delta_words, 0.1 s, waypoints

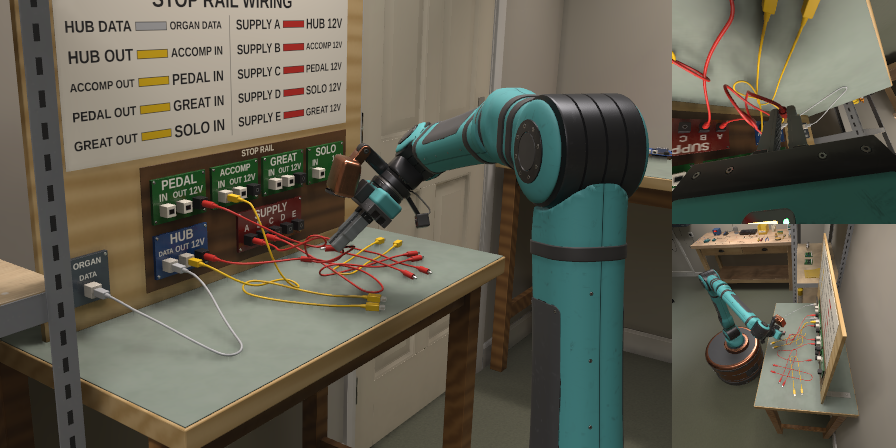R 8 403 1325, -68 71 -18, 25 -1 -97, 11. Base. Camera 1374, 0 27 96, 100 -1 0

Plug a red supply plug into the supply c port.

R right 7 away 58 cw 17 close 11 B500500500
